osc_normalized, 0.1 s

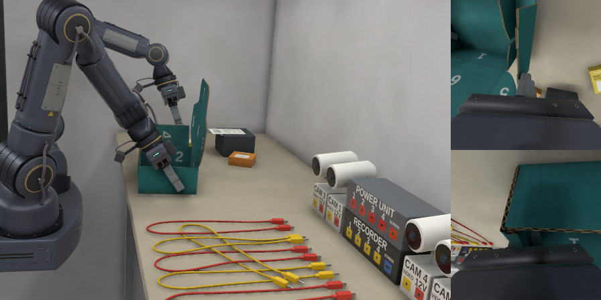R 424 -104 25, 56 -15 -81, 8 99 -13, 17. L 460 188 121, 31 -25 -92, 9 97 -24, 0. Base. Camera 234 -1405 466, 22 94 -25, 97 -21 7

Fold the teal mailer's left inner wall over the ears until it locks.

[0.000, 0.000, 0.000, 0.000, 0.000, 0.000, 0.73, -0.017, -0.125, 0.010, 0.075, -0.093, 0.021, 1.00, 0.000, 0.000, 0.000]
